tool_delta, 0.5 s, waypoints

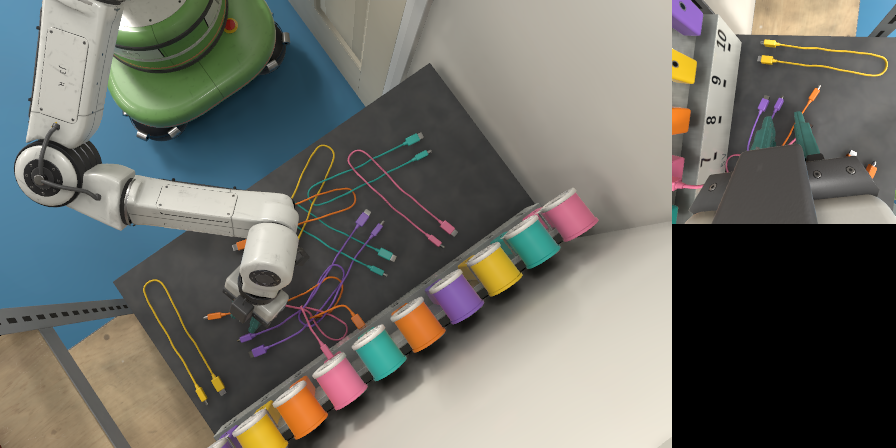R -152 1030 -63, -26 86 -43, -79 7 61, 30. Base. Camera 1124, 0 100 10, 100 0 0

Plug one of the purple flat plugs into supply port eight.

R504450557487502527500 B500500500
